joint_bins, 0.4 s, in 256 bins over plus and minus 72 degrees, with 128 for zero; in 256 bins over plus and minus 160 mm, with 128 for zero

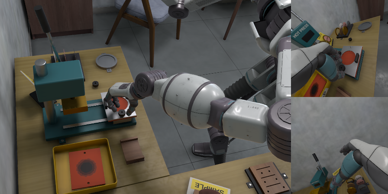R joints 59 29 -9 124 55 -64 63, 716 -92 431, 22 89 -41, 96 -12 25, 119, tips 21 -14 152, 30 130 154, 6 130 155. L joints 129 75 -124 122 -116 37 -150, 619 309 102, 0 0 -100, -87 49 1, 36, tips 23 -30 153, 33 -86 154, 9 -85 154. Torso joints 456. Camera 621 1085 1017, -7 -68 -73, -100 1 9

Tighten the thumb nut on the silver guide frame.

128 128 128 128 128 128 128 255 128 128 128 128 128 128 128 128 128 127 128 129 129 124 130 134 78 128 128 128 128 129 128 128 128 128 128
